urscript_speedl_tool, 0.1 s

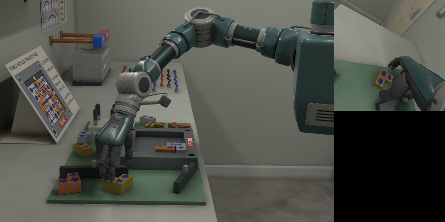R -113 462 1028, 0 100 1, -44 1 -90, 77, tips 15 1 124, 24 92 125, 6 93 126, -10 40 66, -21 39 59. Base. Camera 1382, 1 29 96, 100 -2 0

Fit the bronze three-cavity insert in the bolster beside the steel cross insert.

speedl(in_tool([0.005, 0.001, 0.054, 0.00, 0.00, 0.00]), a=5)
rq_move(73)
set_thumb([0.000, 0.020, 0.000])
set_index([0.000, -0.030, 0.000])
set_middle([0.000, -0.030, 0.000])
set_ring([0.000, 0.000, 0.000])
set_little([0.000, 0.000, 0.000])
set_base([0.000, 0.000, 0.00])
